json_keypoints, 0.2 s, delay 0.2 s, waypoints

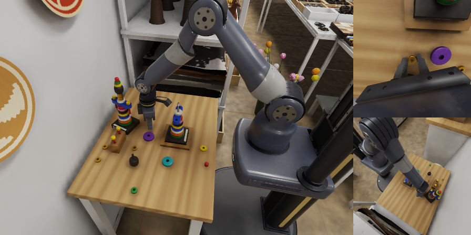R 541 -55 13, 0 0 -100, -35 94 0, 28. Base. Camera 310 577 677, 12 -72 -68, -98 -19 2
{"arm": {"points": [540.8, -55.4, 132.7, 549.5, -77.7, 12.6, 532.7, -32.3, 12.7]}, "base": [0.0, 0.0, 0.000]}

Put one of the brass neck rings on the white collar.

{"arm": {"points": [537.3, -56.2, 141.8, 543.1, -71.8, 21.9, 532.0, -41.7, 21.7]}, "base": [-0.2, 0.0, 0.000]}
